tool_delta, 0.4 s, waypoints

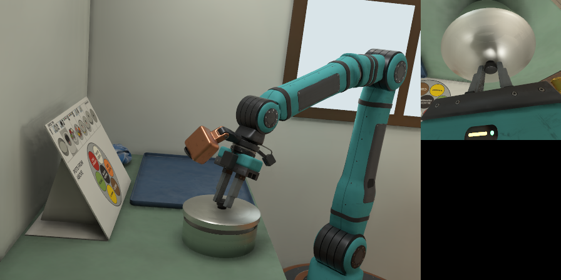R 71 405 1064, -28 93 -25, 64 0 -76, 28. Camera 511, 2 24 97, 100 -10 0

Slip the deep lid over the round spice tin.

R502499505500500500492
